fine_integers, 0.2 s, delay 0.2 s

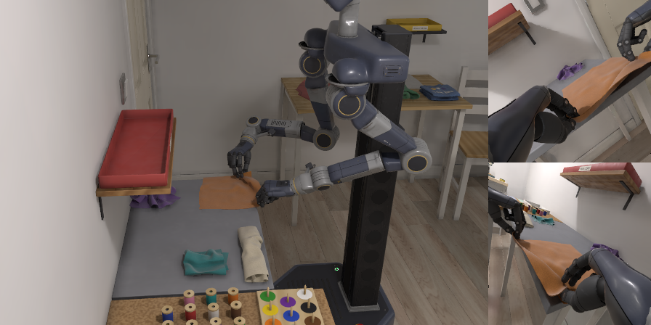R 358 -132 20, 4 52 -85, 64 64 42, 9, tips 15 36 124, 23 58 125, 6 61 125, -10 40 65, -21 39 59. L 301 86 16, 41 -21 -89, -88 16 -44, 0, tips 17 -50 121, 27 -55 126, 6 -48 122, -10 -43 56, -22 -41 51. Base. Camera 515 1616 942, -8 -89 -44, -100 9 0
35787,-13235,1982,-10054,-27066,-7892,909,1528,3561,12412,2324,5840,12519,576,6100,12533,-965,4046,6526,-2130,3917,5897,30123,8626,1650,-18154,22396,-6380,0,1687,-5041,12066,2683,-5451,12596,611,-4804,12175,-1035,-4312,5619,-2191,-4143,5108,0,0,0

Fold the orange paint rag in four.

35752,-13287,2052,-10056,-27062,-7875,2317,1422,2563,12410,2329,6283,12515,676,6300,12526,-966,4008,6634,-2108,3943,5926,30133,8614,1642,-18155,22396,-6376,0,1792,-6646,11207,2077,-3944,11922,538,-4193,11848,-1070,-4266,5572,-2145,-4127,5137,3,-6,-4
